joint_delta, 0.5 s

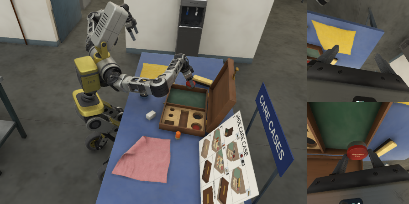R joints 124 60 -115 104 85 -77 57, 514 -325 129, 44 -12 -89, 26 97 0, 61. L joints 135 68 -98 116 114 -91 17, 382 246 230, 32 -22 -92, 57 82 0, 110. Torso joints 280. Base. Camera -300 -1281 1037, 37 65 -66, 88 -47 3

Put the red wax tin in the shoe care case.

R500500500500500499501490 L501501500501500500500500 B500500340
